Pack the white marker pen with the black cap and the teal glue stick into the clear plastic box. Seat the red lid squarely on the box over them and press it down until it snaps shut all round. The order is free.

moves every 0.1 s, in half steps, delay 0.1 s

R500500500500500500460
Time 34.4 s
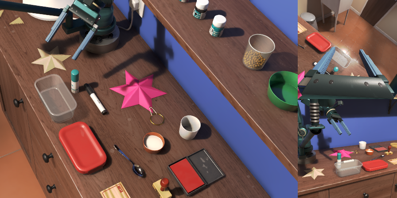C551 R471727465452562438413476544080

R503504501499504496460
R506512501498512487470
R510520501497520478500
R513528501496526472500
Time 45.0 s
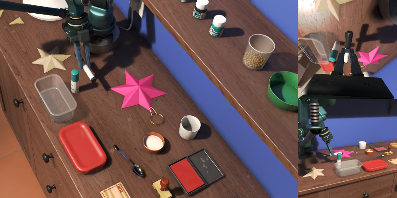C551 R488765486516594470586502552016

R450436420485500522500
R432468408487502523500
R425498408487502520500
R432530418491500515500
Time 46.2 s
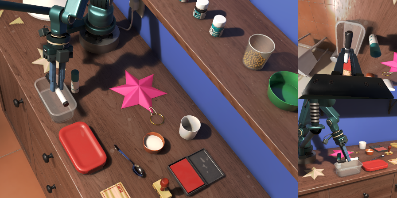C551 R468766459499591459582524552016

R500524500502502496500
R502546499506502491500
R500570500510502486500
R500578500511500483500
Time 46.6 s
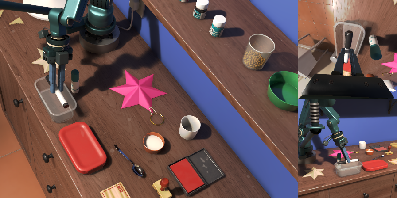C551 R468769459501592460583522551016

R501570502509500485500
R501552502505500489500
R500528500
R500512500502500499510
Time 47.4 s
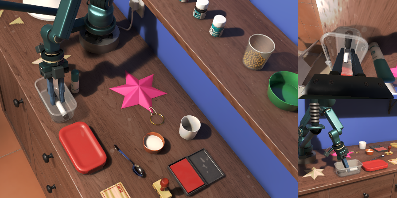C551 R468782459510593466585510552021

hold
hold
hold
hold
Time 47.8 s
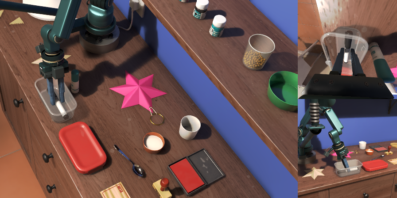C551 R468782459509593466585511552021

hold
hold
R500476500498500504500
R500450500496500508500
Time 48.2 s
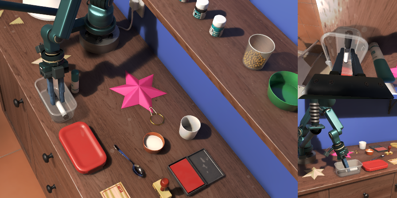C551 R468782459509593466585511552021

R500422500492500513500
R502408499491498515500
R509412492493494519500
R519426485502492521500
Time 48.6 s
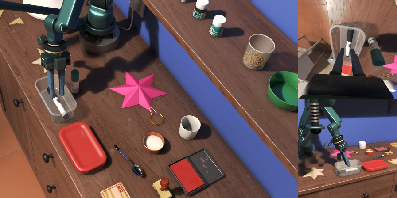C551 R468771459504592462584518552021

R531452485511486524500
R538472485516482525529
R542488491519480528500
R543498500523478531500
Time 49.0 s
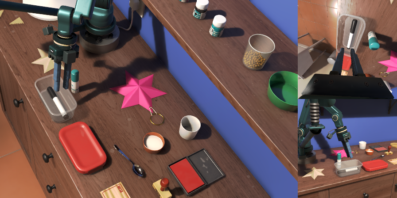C551 R472761456494594466576526559032

R543502507524478532500
R542504513524478532500
R541508519523478531500
R540510521523476531500
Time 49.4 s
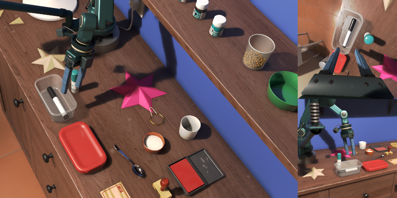C551 R480761457480595478563530572050

R537510524524476532500
R534510526524476532500
R529508526524478532500
R523508528524478532500
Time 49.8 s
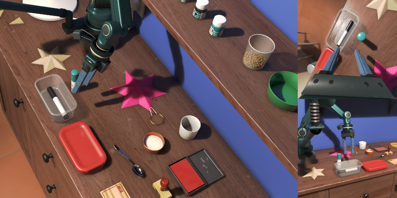C551 R487763461464592487546530584050

R519508528524478532500
R514506529524478532500
R508506531524480532500
R504504528524480532500
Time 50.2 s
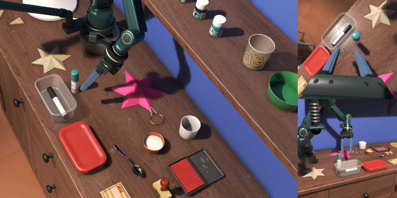C551 R490764466448585494529524593050

R500504529525480534500
R496504527525480534500
R493504526525480534500
R492502524524480532500
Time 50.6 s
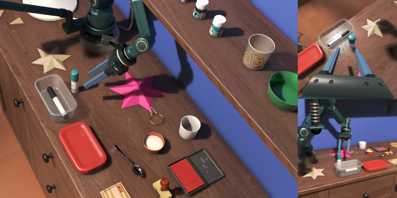C551 R491765471432573498513514598050

R494500520521482529500
R495500518518484524500
R496500512511490517500
hold
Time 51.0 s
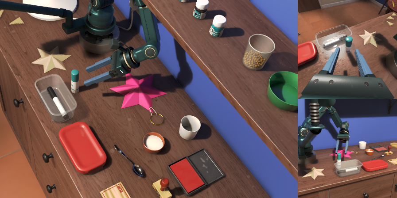C551 R490765474420560499501503600050

hold
hold
R484504498
R467510498
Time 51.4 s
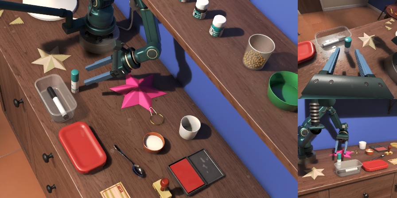C551 R489765475418557498498500600050

R454514499
R451514499
R460512500
R471508500
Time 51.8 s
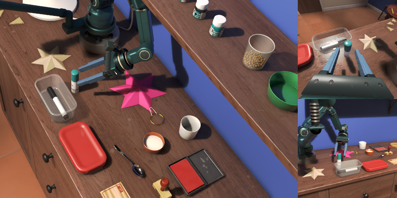C551 R483767475418557499499500600050

R484504501
R493502500
hold
hold
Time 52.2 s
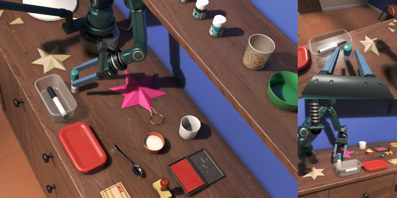C551 R479768475418557499499500600050

R500500500500500500464
hold
hold
hold
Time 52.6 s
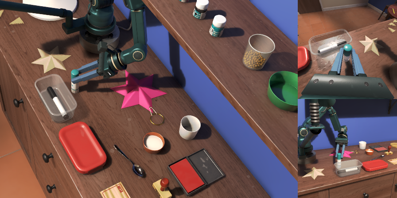C551 R479768475418557499498500600024

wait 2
R511472498
R518444498501502497500
R518428498496510491500
R508432497491516482500
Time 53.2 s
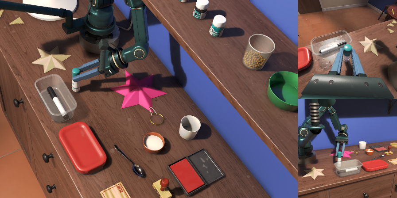C551 R480764475418558499499500600024

R496448498485522474500
R488464496482526469500
R485478495481528467500
R486486493481528467500
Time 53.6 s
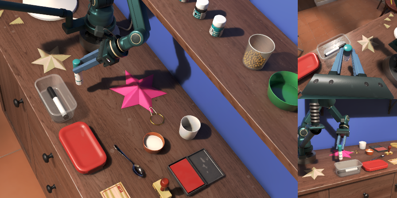C551 R481754474427569503511507599024

R486494493481526467500
R485498491478526467500
R485502491478526467500
R485504491478526467500
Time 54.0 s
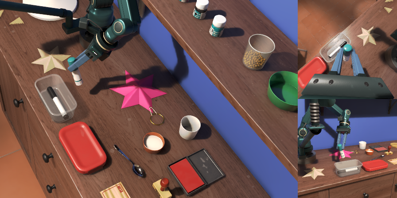C551 R478753473443582505529515595024

R483506489478526467500
R484506487478528467500
R484506487476528468500
R483508485477528469500
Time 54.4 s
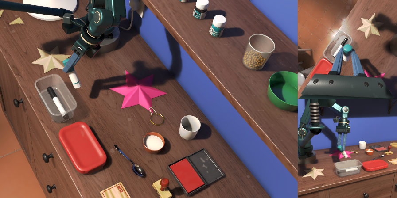C551 R475754471462592500547519586024

R481510486477528469500
R480510484477528469500
R479512483475528469500
R478512481474528472500
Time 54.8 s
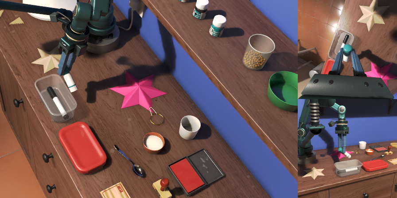C551 R472755469479598492564520574024

R476514482474528472500
R475514480476530470500
R475516480476530470500
R474518479475530473500
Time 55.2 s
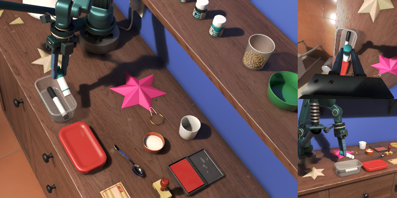C551 R468758466494598479579517559024

R473518482477528477500
R476514485481526482500
R483508489
R491504494494508494500
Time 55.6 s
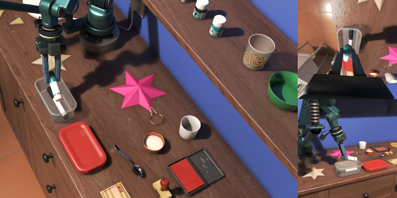C551 R464761463504594466590511543024

hold
hold
hold
R503522501
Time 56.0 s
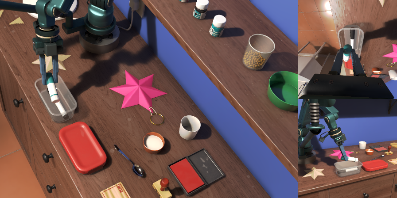C551 R463761462505593463591510539024

R506546501
R504570502
R501580502
R498570501
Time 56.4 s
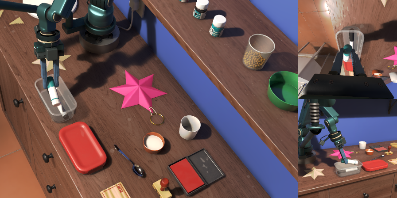C551 R463768462505593463591510539024

R498550501
R498526501
R500512500500500500510
R500504500500500500506
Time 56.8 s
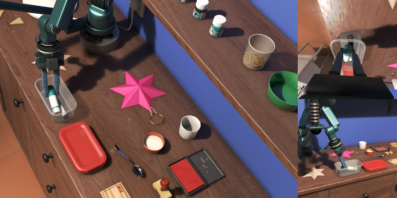C551 R463778462505593463591510539024

hold
hold
hold
hold
R502470499
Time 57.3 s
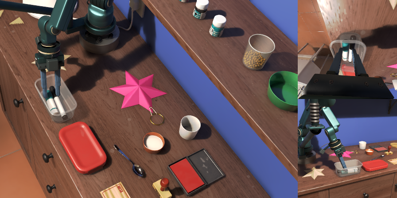C551 R463778462505593463591510539030

R502438499
R504408495
R509402489501498497500
R530426469499496496500
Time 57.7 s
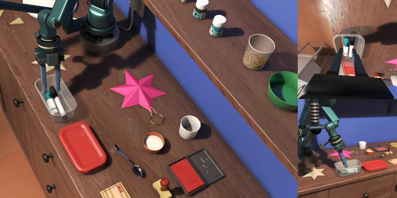C551 R463770462505593463591510539030

R553462446499492491500
R575496424498490489500
R589516413497488488514
R595526408495488489500
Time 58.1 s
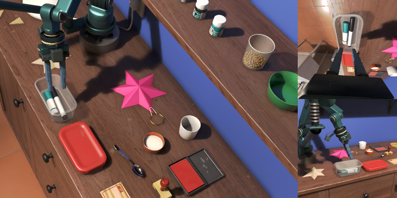C551 R471761454510593464590507543030

R598528409494488487500
R598528409492488488500
R598528412492490488500
R589532417491492489500
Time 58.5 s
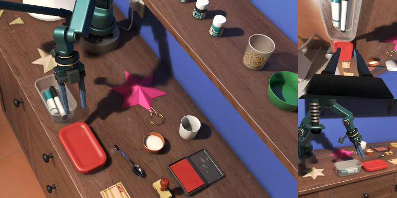C551 R487765438519591462587502549044

R579536427492492491500
R554542443
R531544460495496496500
R512532478
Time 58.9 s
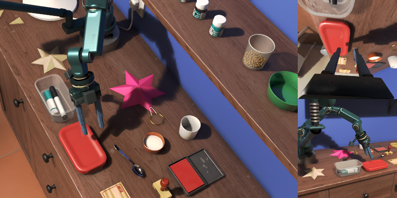C551 R500771425525588460585500553044

R503518491497500499500
hold
hold
R500500500
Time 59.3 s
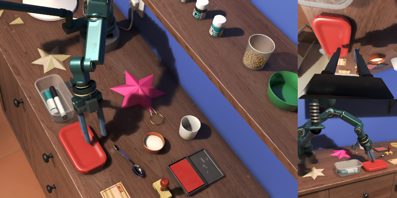C551 R502775423526588459585500553044

hold
R499502498
R498506497
R498510497500502500500
R498512497
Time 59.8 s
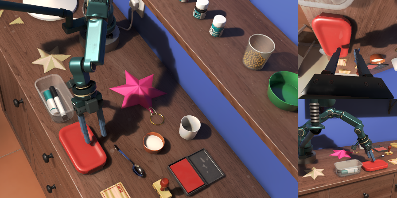C551 R502776422526587459585500553044

R499514498
R500514500
R500512500
R500512500
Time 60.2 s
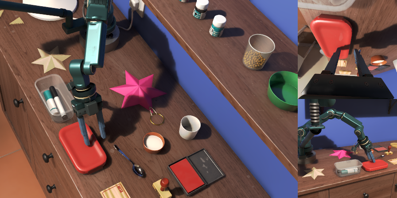C551 R501778422525587459585500552044

R500512500
R500500500
hold
hold
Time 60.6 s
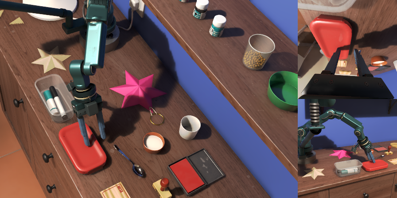C551 R501778422525587458585501552044

hold
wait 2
R500500500500500500463
hold
hold
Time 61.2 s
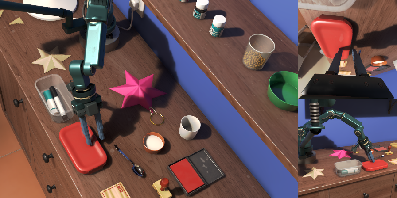C551 R501778422525587459585500552017

hold
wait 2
R504470507
R509442513
R505414526501498502500
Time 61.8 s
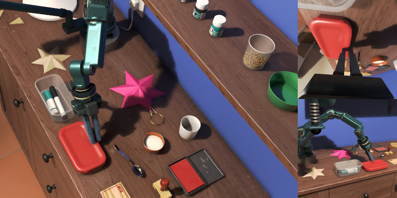C551 R502777422525587459585500552011

R494408538
R476422554502498503500
R457444569503498505500
R445468580504498507500
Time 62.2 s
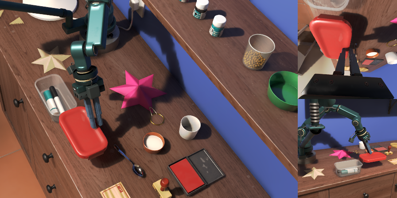C551 R501763428525588459585501553011

R438482584504500507500
R436490588504500507500
R435494593504500507500
R431498598503500508500
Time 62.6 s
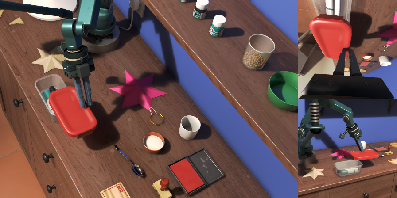C551 R491758442522589461584503553011

R432502597503502508500
R446512581503502508500
R464520557
R480520532
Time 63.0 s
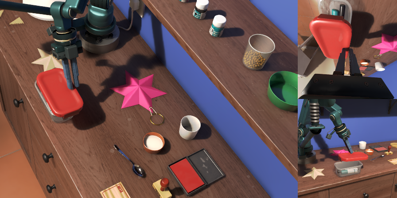C551 R480758458518590461585506553011

R490512514
R497504502501500502500
hold
R500500500
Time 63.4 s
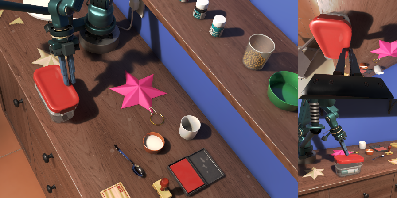C551 R478760462517591462585507553011

hold
R500502500
R500508500
R500512500
R500514500
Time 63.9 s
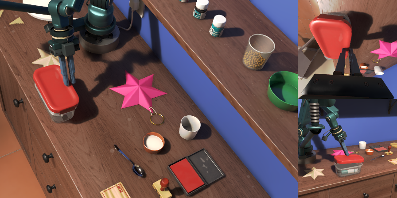C551 R478761462516591462585507553011

R500514500
R498512501
R498508504
R496504505
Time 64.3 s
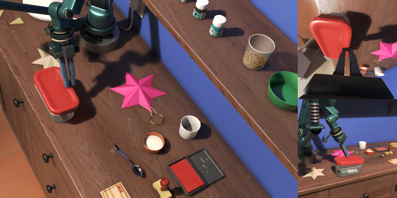C551 R478763462516591463585507553011

R496502508
R496502508
R497504507496500498500
R498508504491500494500
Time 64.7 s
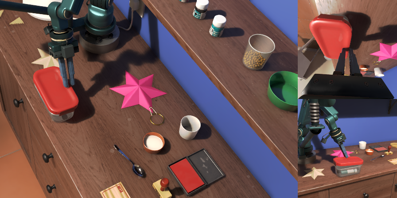C551 R477764463516591462585507553011

R498512501490500492500
R498512501491500494500
R497510499492500496500
R496506498
